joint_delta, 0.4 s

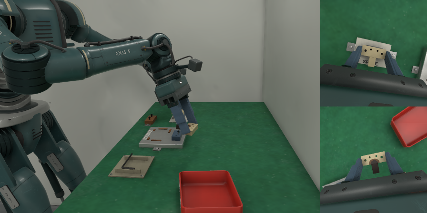R joints 64 36 -68 90 50 -84 -120, 578 -194 111, 38 -6 -92, -19 -98 -1, 57. L joints 49 53 -70 108 -138 68 57, 497 245 36, 44 0 -90, 0 -100 0, 57. Torso joints 415. Base. Camera 654 -930 336, -19 95 -23, 98 19 -4

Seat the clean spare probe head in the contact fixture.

R510546531374558539384490 L500500500500500500500490
